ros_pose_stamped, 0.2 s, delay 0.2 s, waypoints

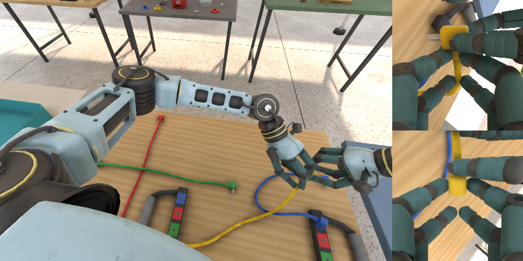R 470 -132 140, 0 59 -81, 26 78 57, 16, tips 18 -16 131, 19 16 132, -19 9 131, -19 -8 131. L 420 -106 139, -24 -74 -62, -21 -59 78, 3, tips 18 8 132, 19 -12 132, -19 -9 133, -19 11 133. Base. Camera 119 37 588, 53 31 -79, 51 -86 0
right_pose: {position: {x: 0.4698, y: -0.1325, z: 0.1400}, orientation: {x: -0.124, y: -0.942, z: -0.308, w: 0.041}}
right_gripper: {position: 0.0161}
right_thumb: {thumb_x: 0.0185, thumb_y: -0.0159, thumb_z: 0.1315}
right_index: {index_x: 0.0186, index_y: 0.0164, index_z: 0.1315}
right_middle: {middle_x: -0.0186, middle_y: 0.0089, middle_z: 0.1314}
right_ring: {ring_x: -0.0186, ring_y: -0.0084, ring_z: 0.1314}
left_pose: {position: {x: 0.4197, y: -0.1058, z: 0.1393}, orientation: {x: 0.888, y: -0.151, z: -0.062, w: 0.429}}
left_gripper: {position: 0.0032}
left_thumb: {thumb_x: 0.0183, thumb_y: 0.0078, thumb_z: 0.1319}
left_index: {index_x: 0.0186, index_y: -0.0116, index_z: 0.1319}
left_middle: {middle_x: -0.0186, middle_y: -0.0093, middle_z: 0.1327}
left_ring: {ring_x: -0.0186, ring_y: 0.0107, ring_z: 0.1326}
base: {forward: 0.0000, left: 0.0000, turn_left: 0.000}

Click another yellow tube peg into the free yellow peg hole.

right_pose: {position: {x: 0.4698, y: -0.1324, z: 0.1399}, orientation: {x: -0.125, y: -0.942, z: -0.309, w: 0.042}}
right_gripper: {position: 0.0000}
right_thumb: {thumb_x: 0.0187, thumb_y: 0.0245, thumb_z: 0.1013}
right_index: {index_x: 0.0186, index_y: -0.0364, index_z: 0.0778}
right_middle: {middle_x: -0.0186, middle_y: -0.0396, middle_z: 0.0769}
right_ring: {ring_x: -0.0186, ring_y: 0.0401, ring_z: 0.0770}
left_pose: {position: {x: 0.4193, y: -0.1059, z: 0.1392}, orientation: {x: 0.891, y: -0.148, z: -0.061, w: 0.426}}
left_gripper: {position: 0.0000}
left_thumb: {thumb_x: 0.0183, thumb_y: -0.0165, thumb_z: 0.1177}
left_index: {index_x: 0.0186, index_y: 0.0231, index_z: 0.1103}
left_middle: {middle_x: -0.0186, middle_y: 0.0253, middle_z: 0.1092}
left_ring: {ring_x: -0.0186, ring_y: -0.0231, ring_z: 0.1102}
base: {forward: 0.0006, left: 0.0006, turn_left: -0.001}
